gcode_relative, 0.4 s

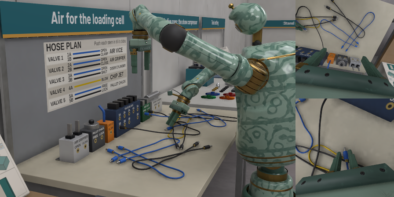R 521 -149 37, 37 44 -82, 75 -66 -1, 21. L 517 217 361, 0 0 -100, 0 100 0, 110. Base. Camera -88 1547 532, 39 -90 -20, -92 -40 0

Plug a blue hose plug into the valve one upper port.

T1 G91 G1 X-0.6 Y-0.6 Z-13.7
